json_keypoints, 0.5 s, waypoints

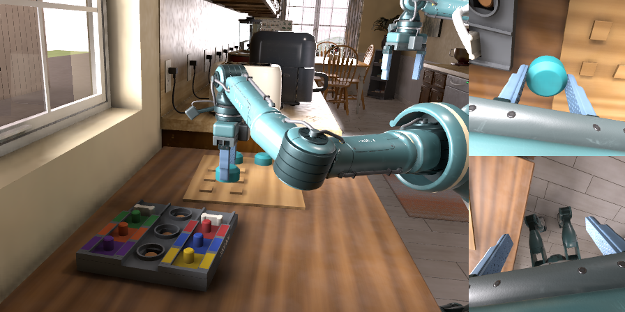R 414 -47 298, 0 0 -100, 0 -100 0, 110. L 297 547 100, 1 0 -100, 82 -58 1, 55. Base. Camera -530 900 416, 87 -39 -30, -39 -92 4
{"right": {"points": [413.8, -47.3, 418.2, 413.7, 17.8, 298.3, 413.7, -112.2, 298.2]}, "left": {"points": [296.3, 547.9, 219.6, 327.7, 525.9, 100.0, 266.7, 568.9, 99.3]}, "base": [0.0, 0.0, 0.000]}

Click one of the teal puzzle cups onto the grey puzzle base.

{"left": {"points": [175.3, 695.1, 220.6, 201.2, 677.2, 100.7, 150.5, 712.8, 100.5]}}
